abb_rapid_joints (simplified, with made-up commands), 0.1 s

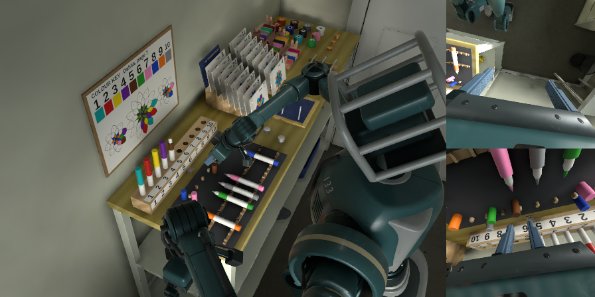R joints 84 41 -97 110 -131 72 -102, 527 -144 64, 54 0 -84, 0 100 0, 28. L joints 8 111 14 127 120 -95 39, 295 342 259, 0 0 -100, 0 100 0, 110. Torso joints 347. Base. Camera 61 661 1022, 33 -63 -70, -88 -47 0
T_ROB_R: MoveAbsJ [83.6,40.8,-96.7,110.2,-130.7,72.1,-102.1], v10, fine, tool0;
T_ROB_R: g_MoveTo 28.4;
T_ROB_L: MoveAbsJ [8.5,111.0,13.8,126.7,120.2,-94.6,39.0], v10, fine, tool0;
T_ROB_L: g_MoveTo 110.0;
Set_torso [347.0];
Set_base [0.0,0.0,0.0];

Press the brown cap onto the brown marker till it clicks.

T_ROB_R: MoveAbsJ [83.8,42.2,-96.6,112.0,-128.7,73.0,-102.5], v150, fine, tool0;
Set_base [-0.1,-0.2,0.0];
